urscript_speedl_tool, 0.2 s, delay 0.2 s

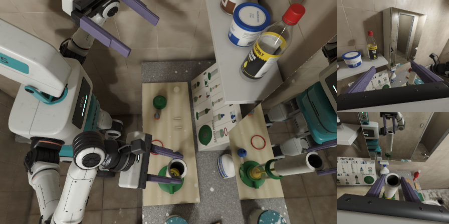R 44 587 64, 75 66 -7, -9 0 -100, 57. L -55 380 357, 82 32 -47, -43 -19 -88, 128. Base. Camera 1048, 3 93 37, 100 -3 0

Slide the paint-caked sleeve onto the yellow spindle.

speedl(in_tool([-0.046, 0.001, 0.042, 0.00, 0.00, 0.00]), a=5) # right
rq_move(162) # right
speedl(in_tool([0.000, 0.000, 0.000, 0.00, 0.00, 0.00]), a=5) # left
rq_move(0) # left
set_base([0.000, 0.000, 0.00])
